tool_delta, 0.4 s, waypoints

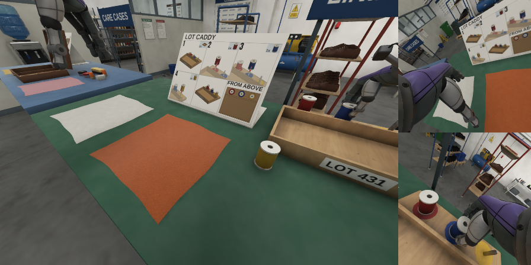R 482 194 383, -3 100 2, 47 -1 88, 46, tips 15 15 124, 21 78 126, 4 76 125, -12 71 122. L -227 39 306, 0 100 0, -8 0 -100, 96, tips 15 12 123, 21 -106 124, 4 -106 125, -13 -107 122. Base. Camera 267, 0 60 80, 100 0 0

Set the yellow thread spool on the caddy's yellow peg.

R500500486500500500509t500495500i500506499m500508500r500513500 B500500500
